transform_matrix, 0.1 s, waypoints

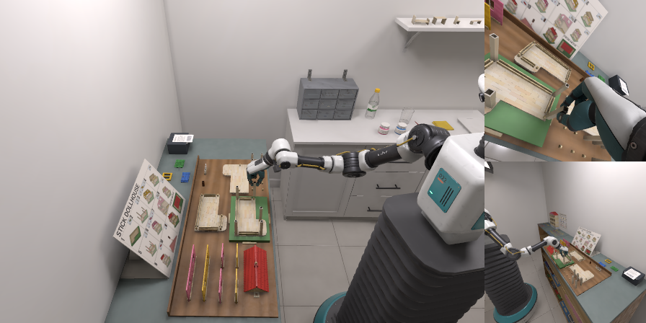R 526 -482 138, 2 0 -100, 97 -23 2, 2, tips 15 34 125, 16 57 126, 6 45 65, -10 42 57, -21 41 52. Base. Camera 761 529 1119, -13 -76 -63, -99 17 0
matrix: 0.227 0.974 0.018 0.526 0.974 -0.227 -0.001 -0.482 0.004 0.018 -1.000 0.138; gripper: 0.002; thumb: 0.015 0.034 0.125; index: 0.016 0.057 0.126; middle: 0.006 0.045 0.065; ring: -0.010 0.042 0.057; little: -0.021 0.041 0.052
base: 0.000 0.000 0.000

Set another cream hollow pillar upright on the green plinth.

matrix: 0.226 0.974 0.019 0.525 0.974 -0.226 0.000 -0.482 0.005 0.018 -1.000 0.136; gripper: 0.001; thumb: 0.016 0.043 0.122; index: 0.017 0.048 0.124; ring: -0.011 0.042 0.057
